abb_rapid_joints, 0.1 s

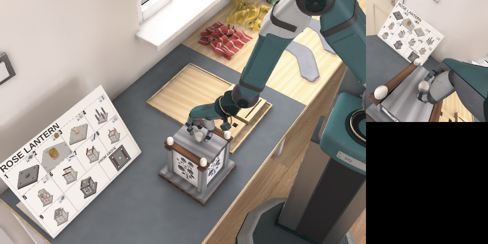R joints 80 36 132 -26 17, 166 -449 212, 18 -1 -98, -5 -100 0, 21, tips 15 21 124, 15 72 126, 6 43 74. Torso joints 780. Base. Camera 850 -122 1197, -55 -31 -77, -48 88 -1
MoveAbsJ [79.6,36.0,132.3,-26.3,16.7], vmax, fine, tool0;
g_MoveTo 21.3;
Set_thumb [15.0,21.3,124.0];
Set_index [15.3,72.1,125.5];
Set_middle [6.2,43.2,74.1];
Set_torso [779.6];
Set_base [0.0,0.0,0.0];

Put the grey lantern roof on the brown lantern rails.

MoveAbsJ [79.6,32.9,133.0,-24.0,16.7], vmax, fine, tool0;
g_MoveTo 21.4;
Set_thumb [15.0,21.4,124.0];
Set_index [15.2,72.0,125.5];
Set_middle [6.6,43.2,74.2];
Set_base [0.2,0.0,0.0];
